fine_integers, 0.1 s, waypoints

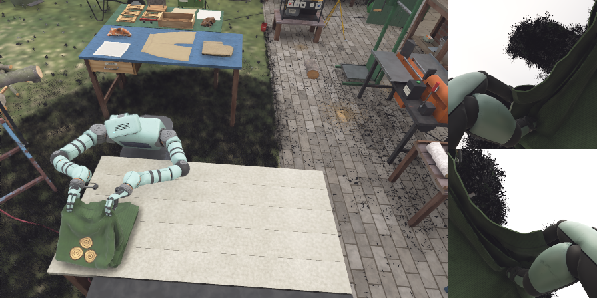R 826 -73 242, 89 -2 -45, 44 25 86, 4, tips 15 35 103, 18 51 106, 7 52 106. L 831 111 243, 89 -2 -45, -43 27 -87, 1, tips 14 -37 102, 18 -51 105, 3 -50 105. Base. Camera 1439 615 1372, -69 -2 -73, -7 100 4
82582,-7325,24188,13203,16770,7905,385,1468,3514,10257,1811,5147,10595,719,5172,10625,83110,11080,24258,-12857,17081,-8183,99,1384,-3685,10193,1787,-5062,10526,262,-5026,10523,0,0,0

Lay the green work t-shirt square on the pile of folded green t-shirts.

79700,-7254,21995,13467,17181,7579,0,1805,6773,8136,1608,2286,9078,436,3438,9731,80193,11215,21951,-13174,17500,-7904,0,1884,-6884,8094,1653,-2472,9135,397,-3612,9805,-40,0,-1
